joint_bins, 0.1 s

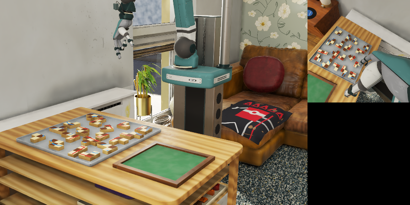R joints 9 1 107 63 93, 502 -39 383, 25 57 -78, -9 -79 -60, 59, tips 15 -4 125, 16 96 126, 6 43 75. Torso joints 608. Base. Camera 1786 1024 610, -79 -56 -27, -58 82 0

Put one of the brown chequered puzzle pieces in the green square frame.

130 135 132 108 98 120 128 131 128 128 124 128 128 128 128 128 128 128 128
